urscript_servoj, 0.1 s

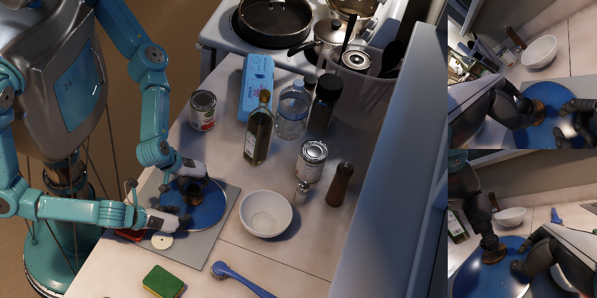R joints 3 17 -9 98 47 -41 30, 479 -145 38, 18 76 -62, 97 -22 0, 9, tips 18 29 124, 16 64 124, 7 44 73. L joints 66 -21 -86 47 29 -96 111, 490 -82 79, 0 0 -100, -75 -67 0, 22, tips 17 -23 124, 14 -76 125, 6 -43 72. Torso joints 444. Camera 814 -1000 1448, -16 61 -77, 94 33 6
servoj([0.0506, 0.3004, -0.1639, 1.7092, 0.8135, -0.7120, 0.5190]) # right
rq_move(230) # right
set_thumb([0.018, 0.029, 0.124]) # right
set_index([0.016, 0.064, 0.124]) # right
set_middle([0.007, 0.044, 0.073]) # right
servoj([1.1597, -0.3659, -1.5092, 0.8189, 0.5038, -1.6826, 1.9327]) # left
rq_move(197) # left
set_thumb([0.017, -0.023, 0.124]) # left
set_index([0.014, -0.076, 0.125]) # left
set_middle([0.006, -0.043, 0.072]) # left
set_torso([0.444])

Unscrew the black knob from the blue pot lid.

servoj([0.0509, 0.2963, -0.1688, 1.6969, 0.8078, -0.7118, 0.5157]) # right
rq_move(217) # right
set_thumb([0.015, 0.026, 0.124]) # right
set_index([0.016, 0.067, 0.126]) # right
servoj([1.1606, -0.3683, -1.5080, 0.8116, 0.5049, -1.6795, 1.9298]) # left
rq_move(185) # left
set_thumb([0.010, -0.020, 0.124]) # left
set_index([0.020, -0.078, 0.125]) # left
